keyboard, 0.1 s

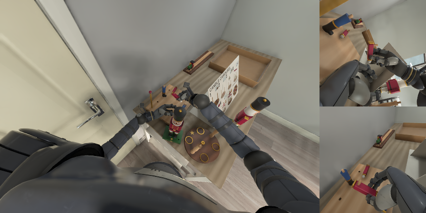R 126 552 442, -58 77 26, 51 10 85, 15, tips 15 32 124, 23 62 125, 6 61 125, -10 42 56, -22 42 51. L 95 562 342, 92 -22 -33, -37 -21 -90, 30, tips 15 -24 125, 24 -69 126, 6 -69 125, -10 -40 66, -21 -39 59. Base. Head 17 56. Camera 696, 0 83 56, 100 0 0

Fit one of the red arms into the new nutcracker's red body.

R> d1 r2 s12 i1 e1 j4 x14 L> a6 k2 q2 l1
